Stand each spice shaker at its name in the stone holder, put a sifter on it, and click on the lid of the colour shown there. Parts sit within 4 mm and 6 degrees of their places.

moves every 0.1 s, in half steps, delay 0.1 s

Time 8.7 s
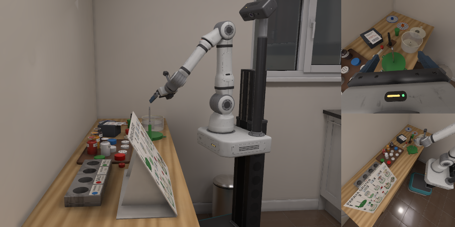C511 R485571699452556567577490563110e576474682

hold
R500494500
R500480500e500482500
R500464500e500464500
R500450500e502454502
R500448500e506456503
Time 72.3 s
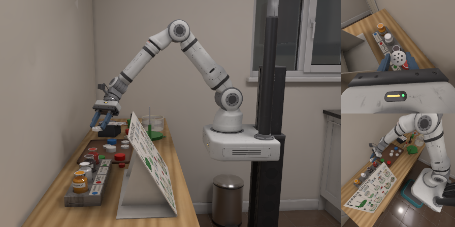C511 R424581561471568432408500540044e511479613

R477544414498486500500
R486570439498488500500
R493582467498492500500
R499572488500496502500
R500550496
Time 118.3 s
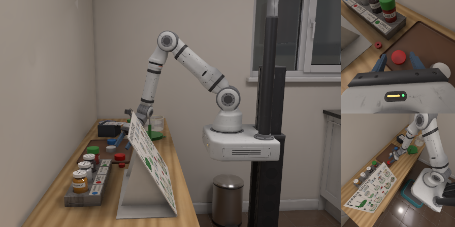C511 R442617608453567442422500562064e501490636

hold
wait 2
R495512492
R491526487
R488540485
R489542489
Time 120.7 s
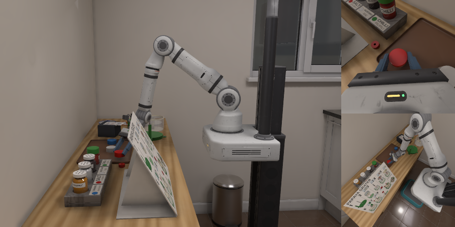C511 R440621605454567442421500562051e497494634

R498390482498484500500
R495394466498482500500
R491400451500482498500
R487412433500480498500
R484422421500480500500
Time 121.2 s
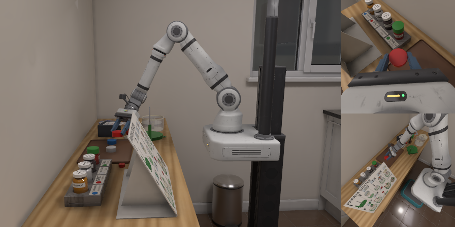C511 R439595598462567436414500551051e513478629

R481436411500480500500
R478448402500478500500
R477458396498478500500
R475462396498478500500
R477464396498480500500
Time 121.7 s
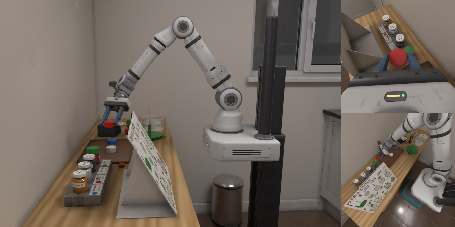C511 R434579575475567430406500534051e516475619

R477468396500480500500
R477482394500480502500
R475502394498480502500
R478532406498482500500
R484566427498484500500
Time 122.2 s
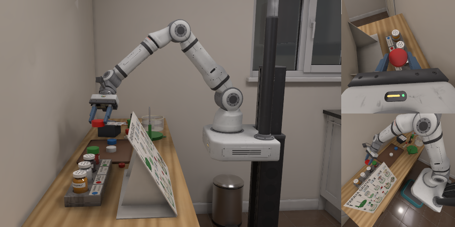C511 R428573548488567427401500517051e510481608

R491590453500486500500
R496598476500488500500
R499586492500492500500
R500566498
R502540500
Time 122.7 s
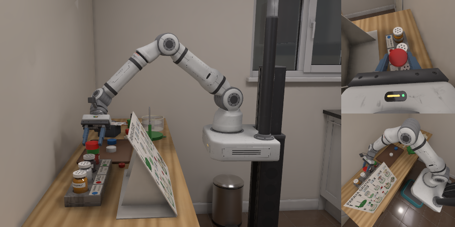C511 R426594536497567426400500505051e497496600

R502518500
hold
R500500502
hold
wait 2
R496500482
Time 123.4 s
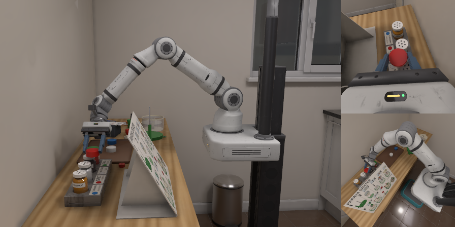C511 R426599536497567426400500504051e495499599

R490500465
R484502445
R482502440
R485500447
R490500463
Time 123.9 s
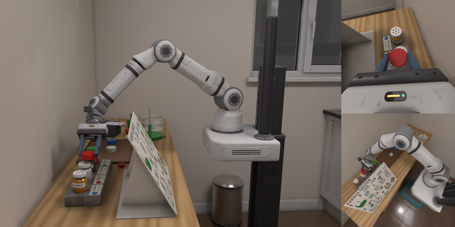C511 R423599527497567426400500504051e494503594

R496500482
R497500494
R500502500
hold
hold
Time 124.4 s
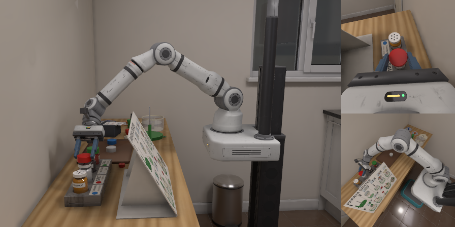C511 R421600522497567426400500504051e493505592

hold
R498504500
R498508500
R500514500
R500514500
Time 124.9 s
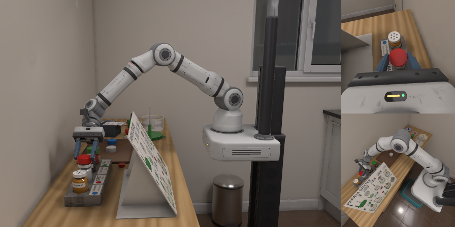C511 R421601522497567426400500504051e493506592

R500510500
R500504500
hold
hold
R500510500
R500522500
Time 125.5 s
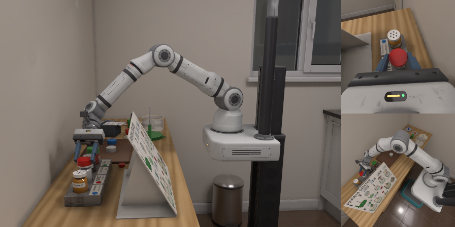C511 R421603522497567426400500504051e492507591

R502530500
R502528500
R500524500
R500528500
R500530500
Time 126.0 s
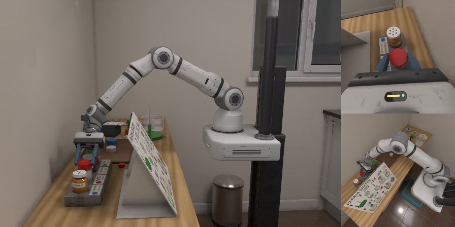C511 R421607522496566425400500504051e491510591

hold
R500516500
R500504500
R500492500
R500482500
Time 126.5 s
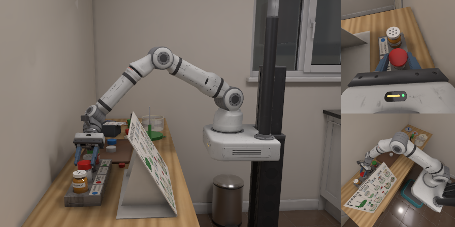C511 R421607522496566425400500504051e491509591

R500480500
R502484500
hold
hold
hold
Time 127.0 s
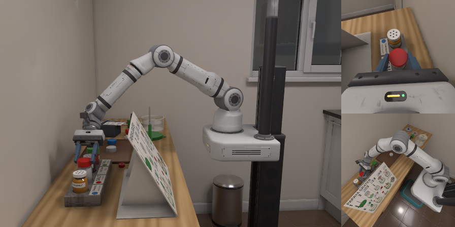C511 R421604522497567426400500504051e492507591

R500506502
R500512502
R500512500
R500508500
R500504500
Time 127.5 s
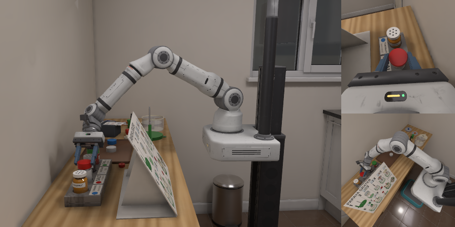C511 R421606522497567426400500504051e491509591

hold
R500500500
hold
hold
R500500500500500500513
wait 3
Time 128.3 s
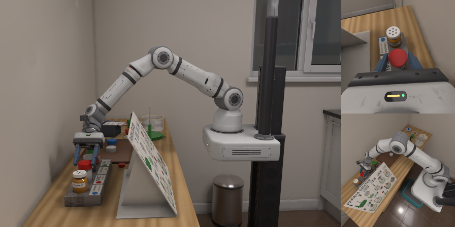C511 R421607522497567426400500504061e491509591

R501490510
R502474524
R501456548500506500500
R501446572500516500500
R499448591500522500500
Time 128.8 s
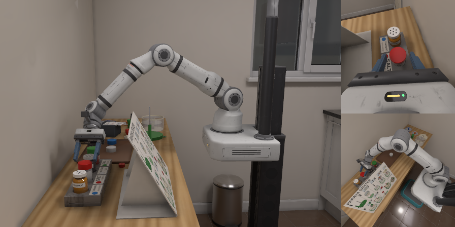C511 R421602526496567426400500506064e493505594

R499458605500526500500
R497476611500530500500
R498488615500534500500
R498498615500536500500
R496504617500536500500
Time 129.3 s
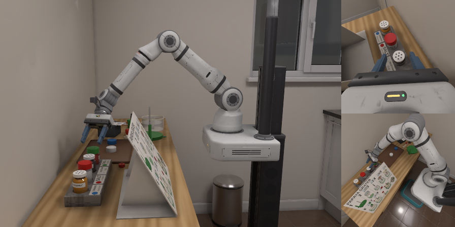C511 R421593553478566429405500530064e500490607

R498510617500536500500
R500512615500538500500
R502514614502538500500
R504516614502540500500
R506518616500538500500
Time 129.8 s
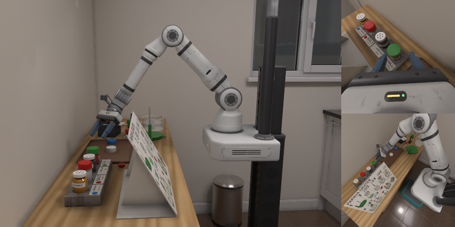C511 R420596583456566439419500559064e505484620

R510518616500538500500
R512520617502536500500
R514524615502536500500
R516528613500534500500
R517534611500532500500
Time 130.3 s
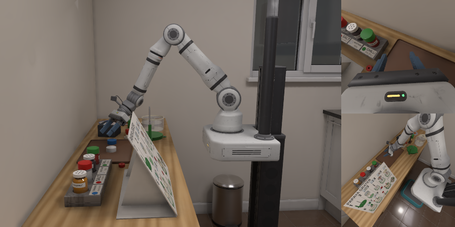C511 R423601612439566457443500582064e507483631

R517542603500528500500
R515554591502524500500
R511558565502516500500
R506552536
R501536512
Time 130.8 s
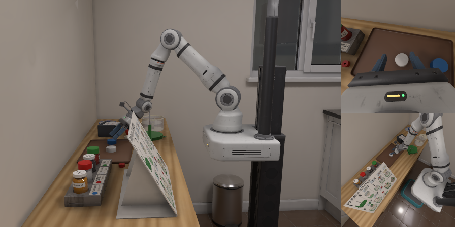C511 R427613637431566472463500593064e504488642

R500518502
R500504500
hold
hold
hold
R487522495
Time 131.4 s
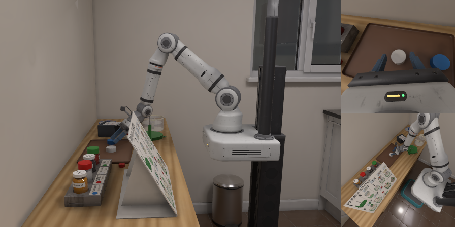C511 R427617638430566473463500593064e501492644

R475542491
R477552490
R487540495
R500522500
R500508500
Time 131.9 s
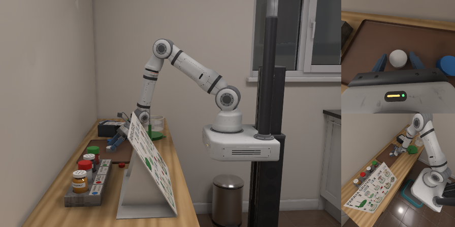C511 R423626637431566472463500593064e495500644

hold
hold
R500498502500500500460
R500498502500500500460
R500500500500500500460
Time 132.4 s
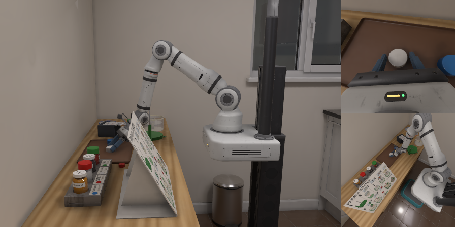C511 R423627637430566472463500593059e494501645

R502500500500500500460
R502500500500500500490
R500500500500500500490
R500496498500500500490
R500478496
R499456490
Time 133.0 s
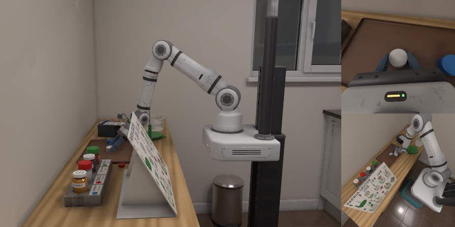C511 R423627637430566472463500593051e494500644

R499436468500492500500
R498428442500484500500
R496432418500478500500
R496442406500474500500
R496452398498470500500
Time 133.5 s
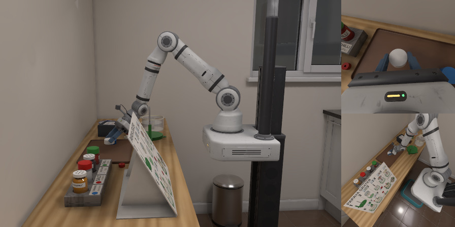C511 R422612626433566467455500589051e501490637

R495460394498468500500
R495464392498468500500
R497466390500468500500
R497466390500466500500
R499466392500466500500
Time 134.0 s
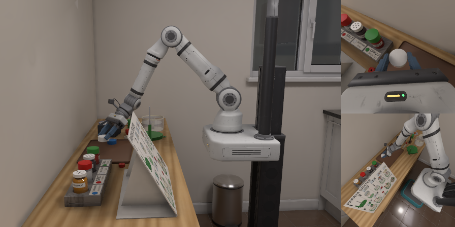C511 R421602599444566450433500574051e504485626

R497466394498466500500
R497464394498466500500
R497466392500466500500
R497470392500468500500
R497478392500472500500
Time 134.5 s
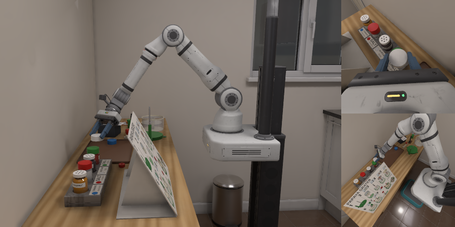C511 R420593571462566436414500551051e505485615

R497490394498474500500
R496514406498478500500
R498538424498484500500
R499546456500492500500
R500540482500496500500
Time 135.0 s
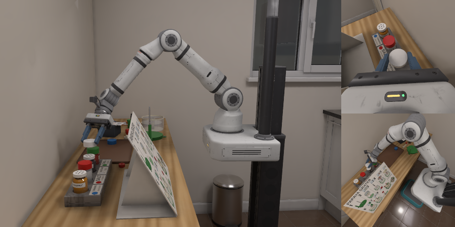C511 R420594546476566429405500532051e500492604

R500522498
R500510502
hold
hold
R500500500
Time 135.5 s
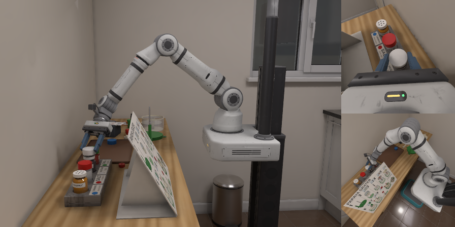C511 R420600544478566429405500530051e497495602

hold
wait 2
R498502500
R496506500
R498512500
R500516500
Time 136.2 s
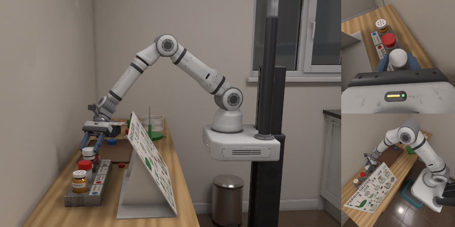C511 R419601544478566429405500530051e497496602

R502512500
hold
hold
hold
R500512500
R500522500
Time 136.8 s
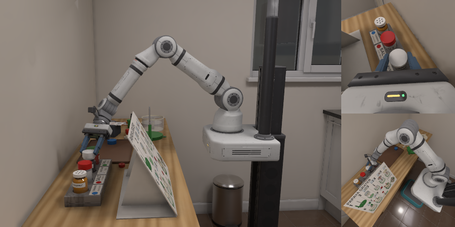C511 R419603544478566429405500530051e496497602

R500530500
R500526500
R502526502
R500530500
R500532500
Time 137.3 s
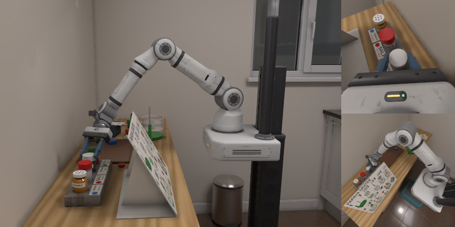C511 R419606544477565428405500530051e494500602

R500530500
R500518500
R500506500
R500494500
R500484500
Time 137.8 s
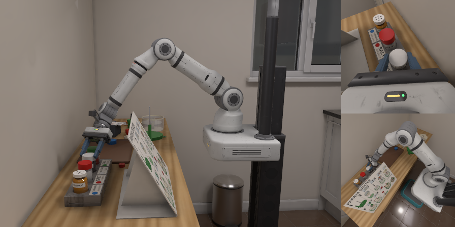C511 R419606544477565428405500530051e494500602

R502482500
R502486500
R500494500
hold
hold
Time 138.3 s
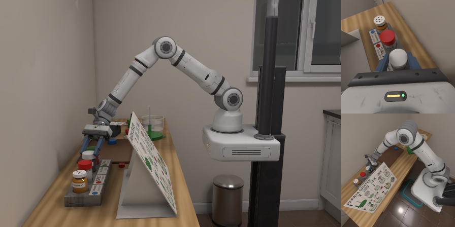C511 R419604544478566429405500530051e495498602

hold
R500504500
R502510500
R502512500
R500510502
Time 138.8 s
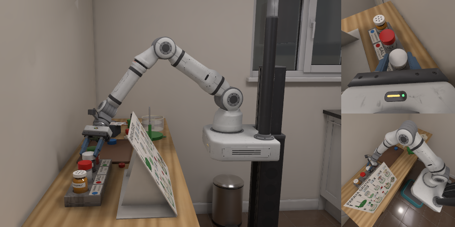C511 R419605544478566429405500530051e495499602

hold
R500502502
hold
hold
R502502500500500500513
hold
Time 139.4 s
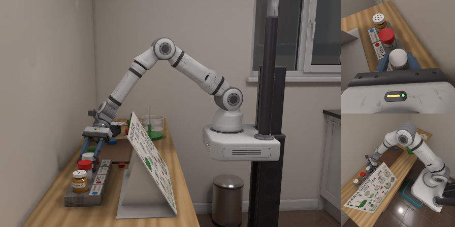C511 R419606544478566428405500530051e494500602

hold
hold
R503490508
R506474521500502500500
R509460545500508500500
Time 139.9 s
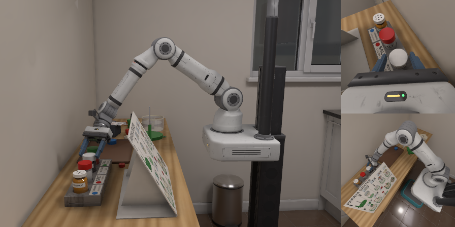C511 R420606545478566428405500530064e494499602

R509452571500516500500
R507458592500522500500
R505474604502528500500
R501492610502532498500
R498508613502534498500
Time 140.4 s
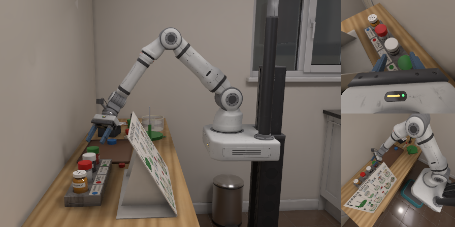C511 R421597566465567434411500546064e502488611

R495518611500536500500
R493524607500538500500
R495526605502538498500
R495528603502538498500
R494528601502538500500
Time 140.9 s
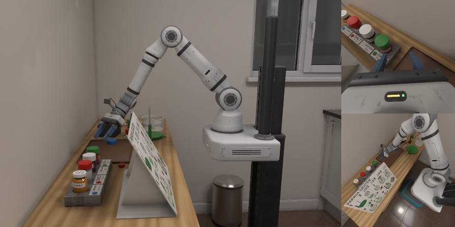C511 R420602594447567448431501572064e504485622

R494526601502538500500
R494524601502538500500
R496524603502538498500
R497522605502538498500
R499520607502538500500
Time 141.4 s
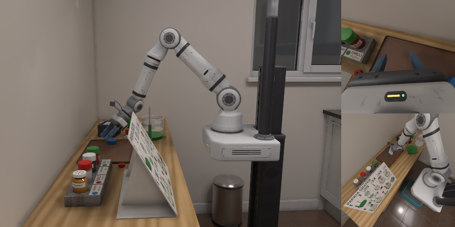C511 R419608620434568469458501591064e503487631

R501520610502538500500
R504520614502536498500
R504514616502534498500
R508510616502534500500
R512508613502530500500
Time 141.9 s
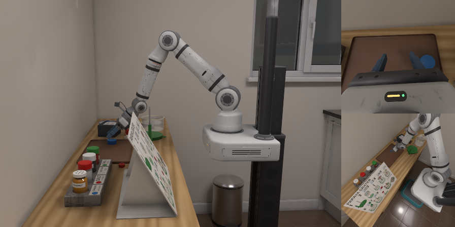C511 R419613649428569491489501599064e502489641

R513510607500524500500
R509512588500516500500
R506516560
R503514530502504500500
R501508512
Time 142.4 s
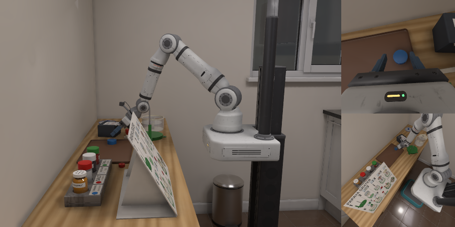C511 R422616671428569503504500600064e503492652

R500502502
R500500500
hold
hold
R490512499
R482526500
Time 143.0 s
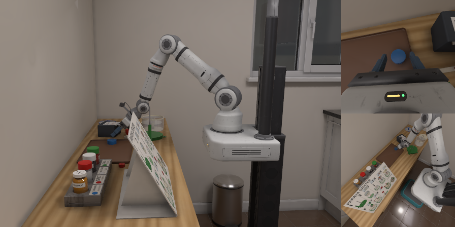C511 R422617672428569504505500600064e503493653

R478540500
R482542502
R492536501
R498524500
R500512500
